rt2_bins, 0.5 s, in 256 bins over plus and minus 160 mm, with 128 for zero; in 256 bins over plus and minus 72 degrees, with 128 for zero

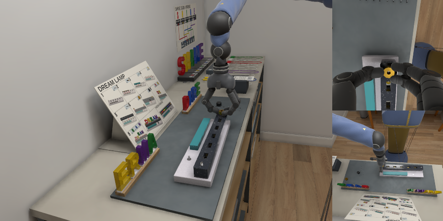R 568 -164 937, 0 0 -100, -100 3 0, 13, tips 0 -19 158, 15 17 160, -15 16 160. Base. Camera 372 836 1392, 37 -84 -39, -92 -37 -9

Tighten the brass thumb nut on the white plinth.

0 127 127 128 128 128 37 255 128 128 128 128 128 128 128 128 128 128 128 128
